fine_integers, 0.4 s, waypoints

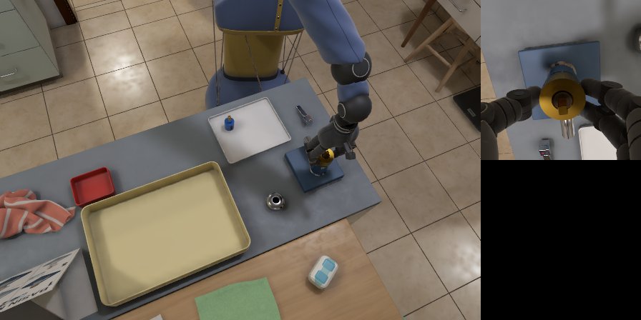R 789 154 929, 0 0 -100, 20 -98 0, 41, tips 0 -32 176, 15 32 178, -15 31 178. Camera 1245 -154 1872, -42 4 -90, 2 100 4
78923,15417,92892,31251,3128,21,4103,0,-3232,17595,1517,3168,17759,-1517,3075,17756

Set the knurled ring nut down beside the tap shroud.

79000,15489,93316,27997,14267,146,2606,0,-65,16323,1517,738,16946,-1517,758,16961
